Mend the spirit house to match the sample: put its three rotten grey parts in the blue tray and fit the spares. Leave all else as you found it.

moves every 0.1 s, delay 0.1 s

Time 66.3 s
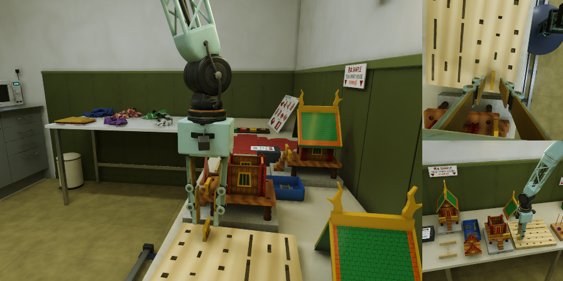C514 R498588403499600500402499520040e455394380

R500509500
hold
hold
hold
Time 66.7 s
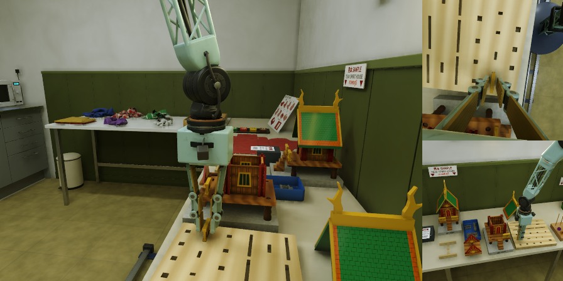C514 R498591403500600500402500521016e458398382

hold
hold
hold
R500485500
R500469501
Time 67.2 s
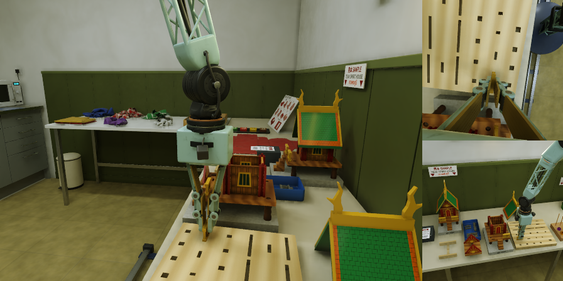C514 R498591403500600500402500521008e456396381

R500454504500499500500
R501450511
R502450522499499501500
R503455532499499501500
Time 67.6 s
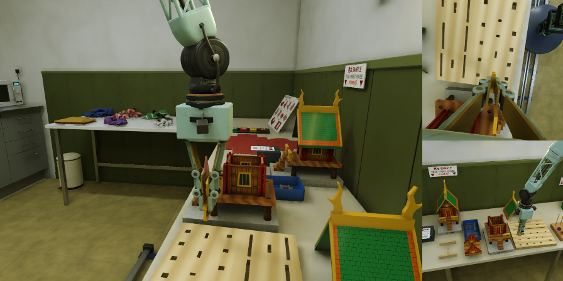C514 R498575405501600500402501520008e446387377

R505464541500498501500
R504470547
R505477552501499501500
R505483554501499501500
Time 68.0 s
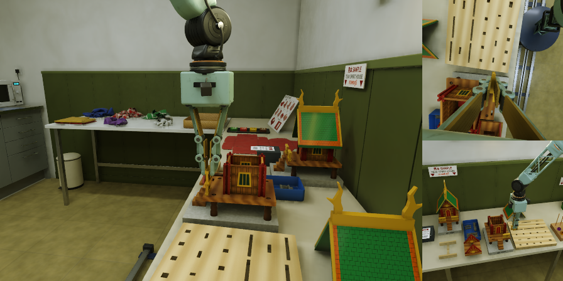C514 R499557423500600499402501519008e435383382

R505490555501498500500
R505495556
R505507554502499500500
R504519547502499500500
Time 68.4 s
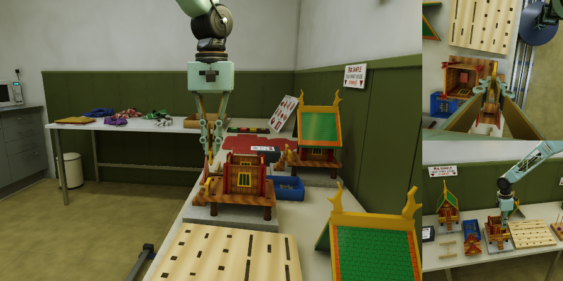C514 R501553446500600498401500517008e436388394

R503534533
R501540518502499499500
R501535507
R500523501
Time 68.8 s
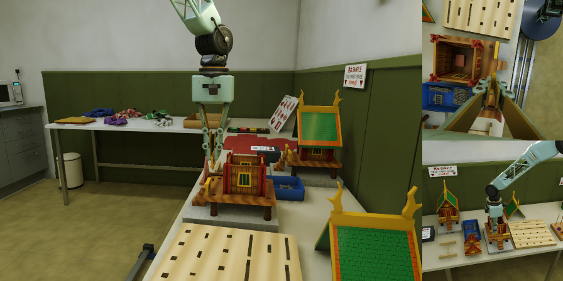C514 R502566458500600498401500515008e442398404

R500511499
R500506499501500500500
hold
hold
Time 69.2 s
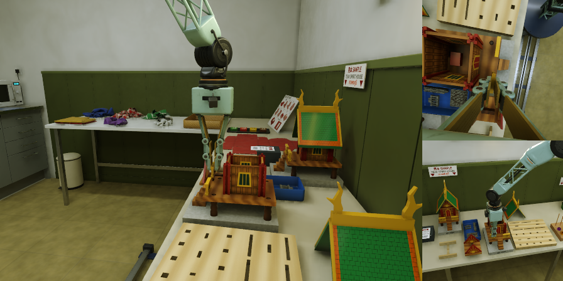C514 R502571458500600500401500515008e443399405

hold
R500500501
R500501501
R499502501
R500504500
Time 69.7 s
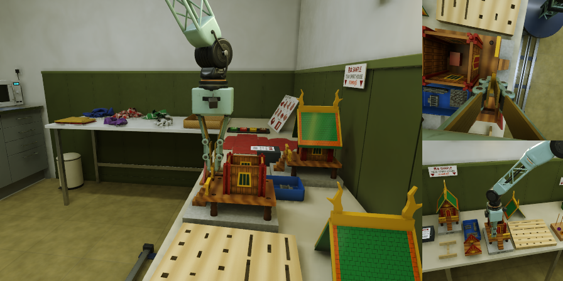C514 R502571458500600500401500515008e443399405

R500505500
R500505500
R500505500
R500506500
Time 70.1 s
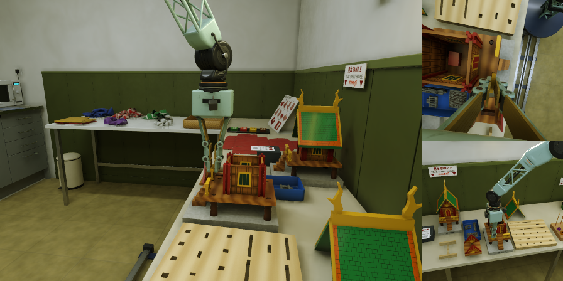C514 R502573458500600500401500515008e444400406

R500506500
hold
R500501500500500500512
hold
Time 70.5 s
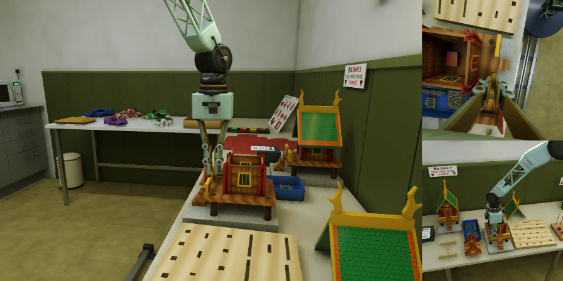C514 R502575458500600500401500515008e445401407

hold
hold
hold
hold
R500485500
